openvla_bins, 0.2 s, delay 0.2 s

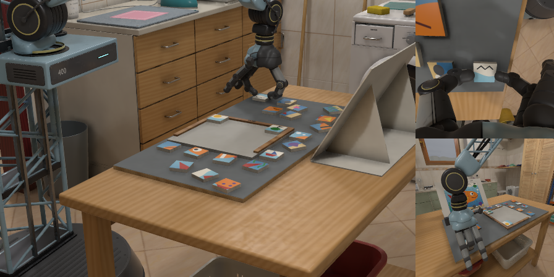R 179 -139 2205, -1 93 37, -81 -22 54, 39, tips 0 -33 158, 30 120 161, 0 30 160, -30 118 163. Camera 667, -3 -94 -35

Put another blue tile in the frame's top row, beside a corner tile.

127 120 119 128 142 133 41 128 128 128 128 128 128 128 128 128 128 128 128
